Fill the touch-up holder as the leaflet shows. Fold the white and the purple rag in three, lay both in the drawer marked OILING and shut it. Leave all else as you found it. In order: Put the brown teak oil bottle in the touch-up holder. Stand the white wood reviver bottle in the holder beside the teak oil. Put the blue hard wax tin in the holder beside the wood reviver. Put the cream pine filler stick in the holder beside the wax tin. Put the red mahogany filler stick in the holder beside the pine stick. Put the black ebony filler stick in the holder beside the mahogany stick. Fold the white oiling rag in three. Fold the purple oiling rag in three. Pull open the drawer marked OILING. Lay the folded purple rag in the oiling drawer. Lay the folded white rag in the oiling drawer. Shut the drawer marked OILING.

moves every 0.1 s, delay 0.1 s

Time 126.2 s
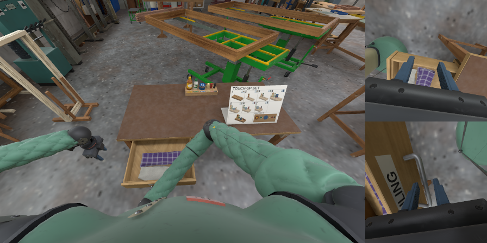C552 R465730284511589544504544410031e544639342 L383678325500600500495500600050e307574236 E497552

R502505503
hold
hold
R501498499501500501470
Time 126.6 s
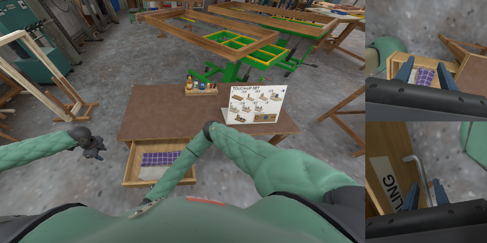C552 R465732285512588546504546411031e543639341 L383678325500600500495500600050e307575236 E497552

hold
R501499499500500500500
hold
R501499499
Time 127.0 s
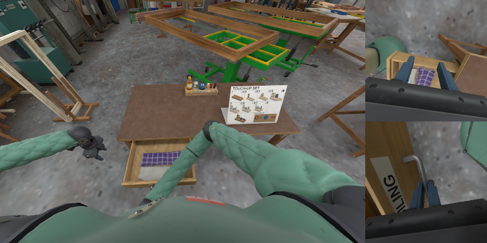C552 R465732285512588547504547412010e543639341 L383678325500600500495500600050e307575236 E497552

hold
R500499505501500501500
R500499516502500501500
R499499532504501501500
R498499546506501501500
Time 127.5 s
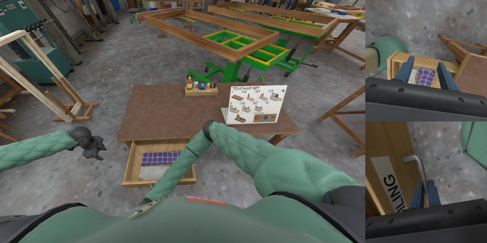C552 R465732287512587547505547412010e544638342 L383678325500600500495500600050e307575237 E497552

R498499553508501501500
R498499557508501500500
R498499556508501500500
R498498556508501501500
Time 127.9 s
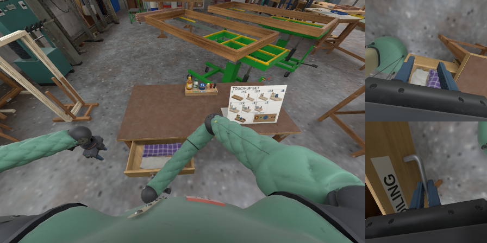C552 R464732306511584554505553416010e546631348 L382678325500600500495500600050e307575237 E497552

R498498556508501501500
R499498555508501501500
R499498557508501501500e498483510
R499498555508501500500
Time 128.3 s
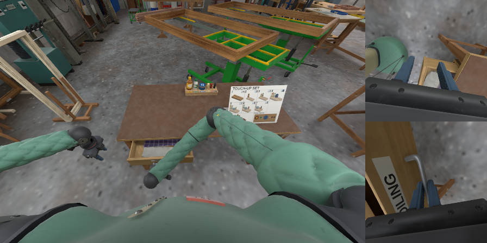C552 R463732328510578561505561421010e548624353 L382678325500600500495500600050e307575237 E497552

R499498555508501500500
R499498556508501501500
R499498552507501501500
R499498545506501501500
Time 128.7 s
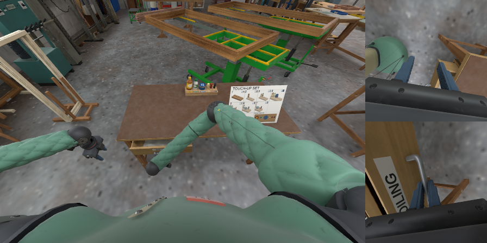C552 R462732349510573568504568427010e548618356 L383678325500600500495500600050e307575237 E497552

R500498536
R500498527
R501498522
R501498521
